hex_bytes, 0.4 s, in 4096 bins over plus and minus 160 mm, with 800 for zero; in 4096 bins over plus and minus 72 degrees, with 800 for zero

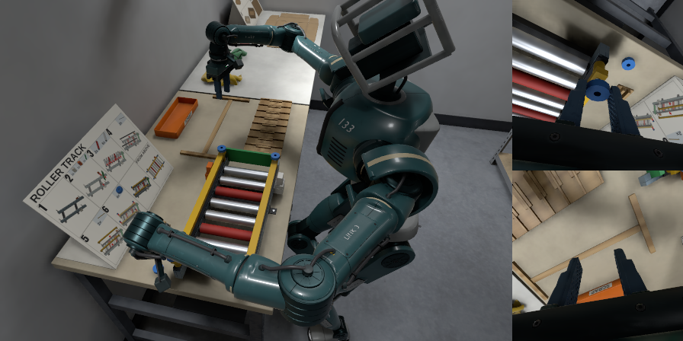R -120 613 1024, 1 100 0, -46 0 -89, 42. L -205 690 413, -1 94 34, -100 1 -5, 28. Base. Camera 843, 0 70 71, 100 0 0

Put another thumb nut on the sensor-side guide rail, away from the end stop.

8008008008008008009E87938088B0800800800D69800800800
